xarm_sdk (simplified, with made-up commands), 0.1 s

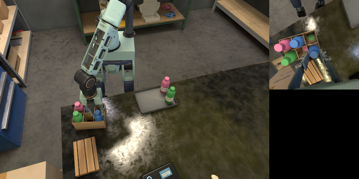R 466 -61 956, 0 1 -100, -1 100 1, 43. Base. Camera 909 104 1747, -60 5 -80, 6 100 2
arm.set_servo_cartesian([466.2, -60.6, 956.3, 179.4, 0.0, -179.2])
arm.set_gripper_position(265)
base.move(0.0, 0.0, 0.0)

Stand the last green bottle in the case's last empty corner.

arm.set_servo_cartesian([466.2, -60.5, 956.8, 179.5, 0.0, -179.1])
arm.set_gripper_position(266)
base.move(0.1, 0.0, 0.0)
